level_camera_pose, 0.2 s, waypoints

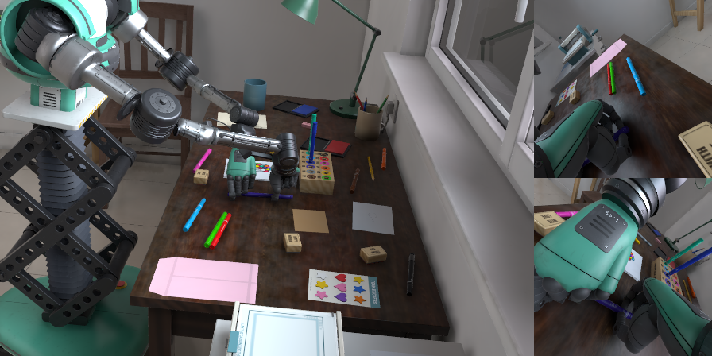R 85 781 1453, 0 100 1, 5 -1 100, 0, tips 20 35 106, 19 55 109, 7 45 63, -10 43 56, -22 42 51. L -29 784 1446, 1 100 2, 1 -2 100, 0, tips 18 -37 105, 18 -58 107, 7 -45 63, -10 -43 56, -22 -41 51. Base. Camera 780, 3 44 90, 100 -8 0
R521695613500600501505499600000t500500500i500500500m500500500r500500500l500500500 L493696611501600502501498600000t500500500i500500500m500500500r500500500l500500500 B500500500

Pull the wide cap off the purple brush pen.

R521695613499600500506500600002t500499500i500502500m500499500 L484695612501600502501498600000t501489495i502510494m500501500r500501500
